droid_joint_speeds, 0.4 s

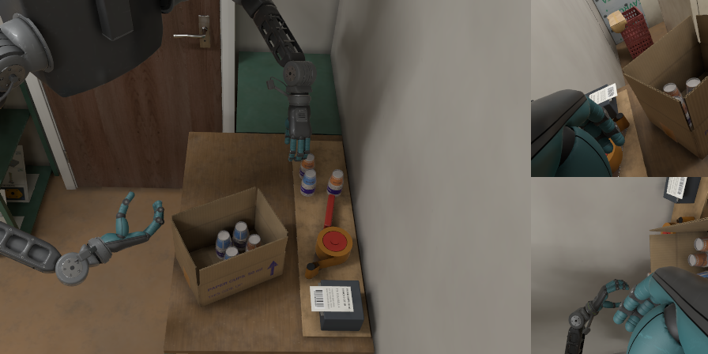R joints -13 49 -27 102 145 -63 11, 299 -134 384, -41 79 45, 65 60 -47, 53, tips 15 13 124, 21 81 126, 4 81 125, -12 81 122. L joints -32 59 4 116 74 -42 -26, 367 338 269, -5 -10 -99, -80 60 -2, 56, tips 15 -11 124, 21 -82 125, 4 -82 125, -13 -83 122. Torso joints 694. Base. Camera 1010 -547 1398, -42 50 -76, 74 68 5

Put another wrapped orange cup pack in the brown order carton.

[0.00, 0.00, 0.00, 0.00, 0.00, 0.00, 0.00, 0.45, 0.000, 0.000, 0.000, 0.000, 0.000, 0.000, 0.000, 0.000, 0.000, 0.000, 0.000, 0.000, -0.31, -0.35, 0.37, -0.37, -0.25, 0.28, 0.46, 0.41, 0.000, 0.000, 0.000, 0.000, 0.000, 0.000, 0.000, 0.000, 0.000, 0.000, 0.000, 0.000, 0.000, 0.000, 0.000, 0.000]
